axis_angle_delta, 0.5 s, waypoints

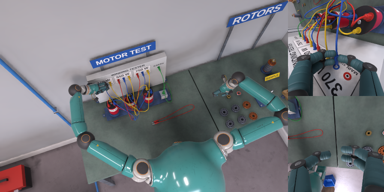R 392 -382 193, 9 19 -98, 0 -98 -19, 22, tips 0 -20 130, 12 19 131, -12 19 130. L 647 297 243, 19 -69 -69, 5 71 -70, 4, tips 0 12 130, 12 -8 130, -12 -9 132. Base. Camera -91 204 1548, 42 -8 -90, -30 -95 -5

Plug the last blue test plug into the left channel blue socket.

right position: 0.0 0.0 0.0; gripper: 2.2; thumb: 0.0 -0.1 0.0; index: 0.0 0.1 0.0; middle: 0.0 0.0 0.0
left position: 1.3 0.0 0.0; rotation: 0.12 0.22 0.97 0.2; gripper: 0.0; thumb: 0.0 -2.1 -1.6; index: 0.0 1.5 -1.0; middle: 0.0 1.9 -1.2
base: 0.0 0.0 0.0
